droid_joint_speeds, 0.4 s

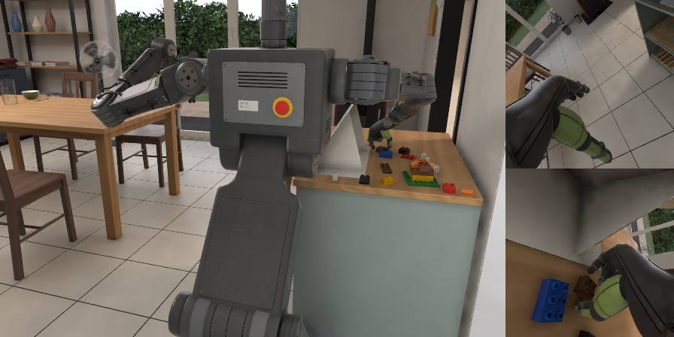R joints 81 29 -105 39 134 -40 -82, 695 -259 832, 30 -14 -94, 42 91 0, 32, tips 15 14 124, 15 79 126, 6 44 74, -10 40 66, -22 39 60. L joints -3 69 34 118 72 -91 16, 388 445 1027, 0 0 -100, -100 0 0, 96, tips 15 12 123, 21 -106 124, 4 -106 125, -13 -107 122, -28 -104 102. Torso joints 399. Base. Camera -982 -286 1265, 90 31 -31, 32 -95 0

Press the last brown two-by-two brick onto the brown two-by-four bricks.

[0.00, 0.00, 0.00, 0.00, 0.00, -0.01, 0.00, 0.84, -0.001, 0.030, 0.003, 0.000, -0.030, 0.000, 0.000, 0.000, 0.000, 0.000, 0.000, 0.000, 0.000, 0.000, 0.000, 0.00, 0.00, 0.00, 0.00, 0.00, 0.00, 0.00, 0.00, 0.000, 0.000, 0.000, 0.000, 0.000, 0.000, 0.000, 0.000, 0.000, 0.000, 0.000, 0.000, 0.000, 0.000, 0.000, 0.000, 0.000, 0.000, 0.000]
